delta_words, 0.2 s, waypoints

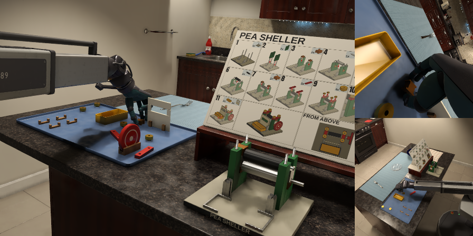R -111 360 1147, 26 96 -13, 45 0 89, 38, tips 15 21 122, 24 74 123, 7 74 123, -9 32 78, -18 32 70. Base. Camera 381, 2 29 96, 100 -7 0

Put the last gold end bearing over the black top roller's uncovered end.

R right 1 down 1 near 1 tipaway 0 close 3t500502500i500497500m500498500r500499499l500500500 B500500500
